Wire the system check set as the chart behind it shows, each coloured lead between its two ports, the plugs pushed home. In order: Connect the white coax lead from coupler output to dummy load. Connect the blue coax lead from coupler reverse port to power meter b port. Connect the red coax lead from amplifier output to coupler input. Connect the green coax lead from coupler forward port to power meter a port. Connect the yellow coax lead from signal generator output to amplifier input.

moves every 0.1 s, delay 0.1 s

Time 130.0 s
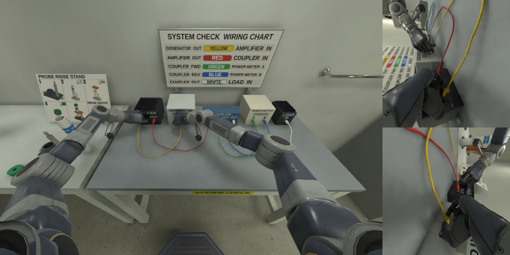C544 R486633398496566575400501493007t518531608i518560608m507545563r490543556l478542551e569587309 L424633399501572570400500502007t520469607i518440608m507455563r490457556l478458551e399587291 E500544

Ri499505500m500499506r500499503l501497505 Lt498503500m500501506l500501503
Rt500499498m500500506r500498506l500499503 Lt497501499m500500506r500502507l501502506
Rt500500499m500500506r500499503l501499505 Lm499500506r500500504
R501498498m500500505r500500502 L501497498m499500505r500500504l500500503
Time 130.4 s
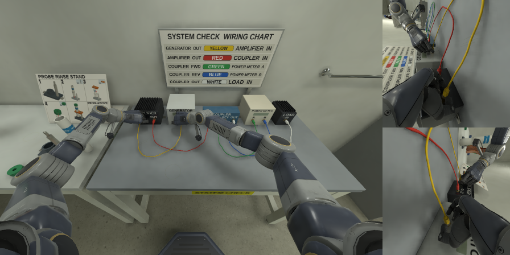C544 R486633398495566575400501493014t517526607i517567608m507544568r490542560l478540555e569587309 L424633399501572570400500502014t518474607i517433608m507456569r490459560l478460555e399587291 E500544

R501493496r500500502l501499504 L501493496r500500502l500500502
R501487494m499500502 L500487494m500500502r500500502l500500502
R501481491r500500502 L501481491e491491495
R500477488499501501500r500500502 L501477488r500501501e488489492
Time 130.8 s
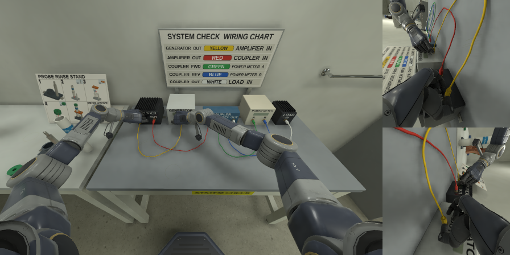C544 R486630397495566575400501493014t517527607i517567608m506544573r490541563l479539559e570585309 L424630398501572570400500502014t517473607i517433608m506456574r490459565l478461559e397586289 E500544

R500471484498502501500 L501472484r500501501e486490489
R501468481498503500500 L501468481e484488485
R501465479497503500500r500499501e511474502 L501465479e484486484
R500465479497503500500 L501465479501499500500e485486483
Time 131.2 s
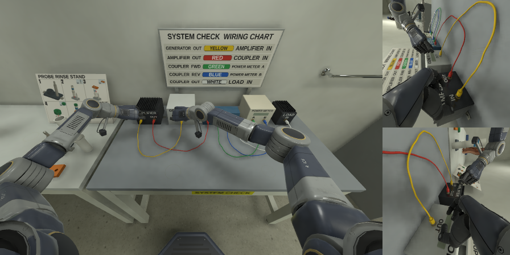C544 R486618391497567574400500496014t517527607i517567608m506544574r490541565l479539559e576578310 L424618392501571570400500501014t517473607i517433608m506456574r490460566l478461559e390581283 E500544

R500471483497503500500 L501471482
R500479487498503500500 L501479487
R501488493 L501488493
R501495496 L501495497
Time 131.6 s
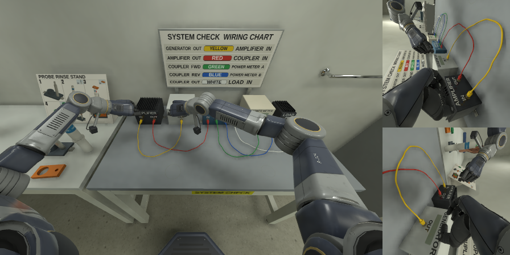C544 R486606384501570571400500501014t517527607i517567608m506544574r490540566l479539559e579568311 L424606385500571571400500501014t517473607i517433608m506456574r490460566l478461559e385576277 E500544

R501498498499500500500
L501498499
hold
hold
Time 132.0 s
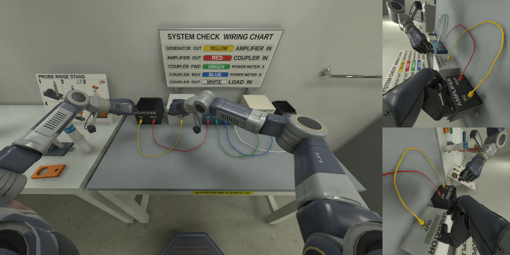C544 R486605383501571570400500501014t517527607i517567608m506544574r490540566l479539559e579568311 L424605384500571570400500501014t517473607i517433608m506456574r490460566l478461559e385576276 E500544

hold
hold
hold
hold
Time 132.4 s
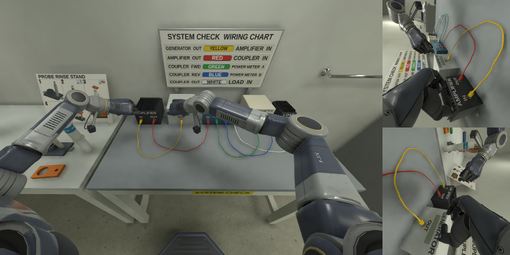C544 R486605383501571570400500501014t517527607i517567608m506544574r490540566l479539559e579568311 L424605384500571571400500501014t517473607i517433608m506456574r490460566l478461559e385576276 E500544

hold
hold
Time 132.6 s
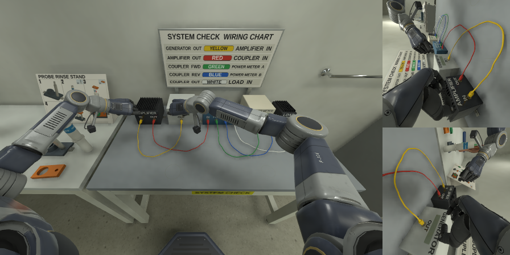C544 R486605383501571570400500501014t517527607i517567608m506544574r490540566l479539559e579568311 L424605384500571571400500501014t517473607i517433608m506456574r490460566l478461559e385576276 E500544

R501499499
done
